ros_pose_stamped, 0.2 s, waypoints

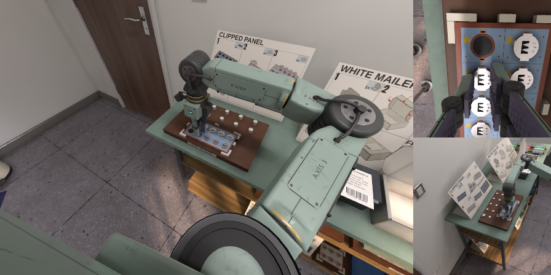R 613 204 61, 0 0 -100, 99 -15 0, 17. Base. Camera 228 27 517, 60 23 -77, 35 -94 0
pose: {position: {x: 0.6126, y: 0.2044, z: 0.0615}, orientation: {x: 0.759, y: 0.652, z: 0.002, w: 0.000}}
gripper: {position: 0.0165}
base: {forward: 0.0000, left: 0.0000, turn_left: 0.000}

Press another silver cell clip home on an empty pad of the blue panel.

pose: {position: {x: 0.6127, y: 0.2043, z: 0.0612}, orientation: {x: 0.759, y: 0.652, z: 0.001, w: 0.001}}
gripper: {position: 0.0072}
base: {forward: -0.0001, left: 0.0000, turn_left: 0.000}
